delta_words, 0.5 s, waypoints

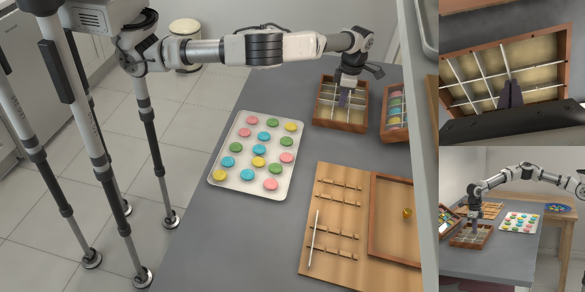R 396 724 957, -1 100 -1, -30 -1 -95, 2. Base. Camera 758, -1 69 72, 100 2 0

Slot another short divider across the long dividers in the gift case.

R down 6 open 14 B500500500
